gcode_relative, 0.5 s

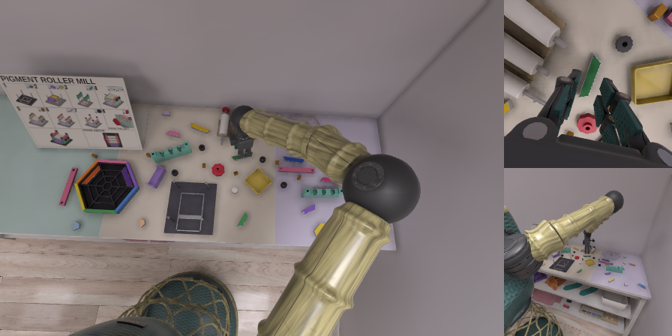R 788 -136 70, 1 1 -100, -88 -47 -1, 32. Base. Camera 367 -207 1000, 36 2 -93, 19 -98 5

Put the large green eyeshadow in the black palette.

G91 G1 X0.8 Y-2.9 Z-21.0 A-0.2 B0.5 C-1.2 S32.1
